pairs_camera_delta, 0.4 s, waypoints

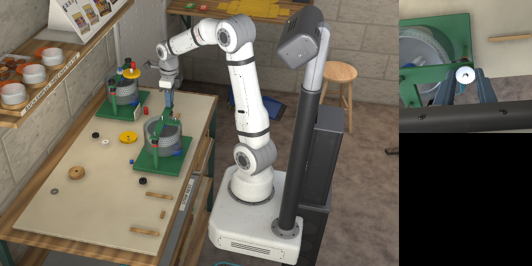R -117 -124 1773, -2 80 61, 22 -59 78, 28. Base. Camera 1166, 1 -80 -60

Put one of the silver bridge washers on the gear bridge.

position x=+0 y=+7 z=+5 grip=-6 | base forward=+0 left=+0 turn_left=+0.0
